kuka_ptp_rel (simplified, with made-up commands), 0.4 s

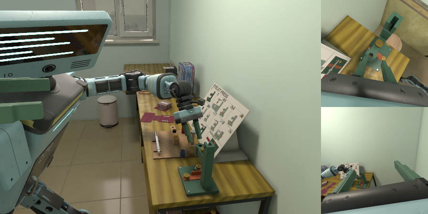R joints 29 78 78 130 -77 74 21, 332 -392 1317, 93 37 -7, 37 -93 2, 110. L joints 120 32 -83 82 -87 66 -9, 646 101 952, 27 -43 -86, -84 -53 0, 39. Torso joints 364. Base. Camera 512 -693 1431, -1 92 -40, 100 1 1

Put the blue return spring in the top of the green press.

L: PTP_REL {A1 -1.79, A2 8.87, A3 -3.36, A4 14.11, A5 -12.87, A6 -5.18, A7 23.32}
